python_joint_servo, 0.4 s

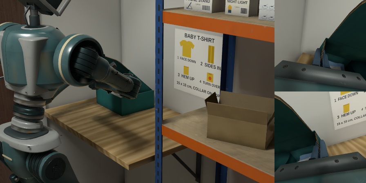R joints 58 -2 -90 73 -24 -92 102, 592 29 172, 95 -27 -12, -28 -96 -6, 3. L joints 14 4 4 94 32 -29 -23, 640 239 169, 98 -17 -12, -16 -98 6, 3. Torso joints 437. Base. Camera -862 -1271 754, 71 63 -31, 66 -76 -1
right.servo_j([1.012, -0.034, -1.574, 1.278, -0.415, -1.613, 1.775])
right.gripper.move(0.003)
left.servo_j([0.252, 0.077, 0.066, 1.639, 0.557, -0.504, -0.406])
left.gripper.move(0.003)
torso.move(0.437)
base.move(0.000, 0.000, 0.000)

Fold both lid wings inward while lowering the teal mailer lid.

right.servo_j([0.989, -0.048, -1.618, 1.234, -0.487, -1.620, 1.831])
right.gripper.move(0.006)
left.servo_j([0.217, 0.128, 0.019, 1.608, 0.660, -0.363, -0.446])
left.gripper.move(0.006)
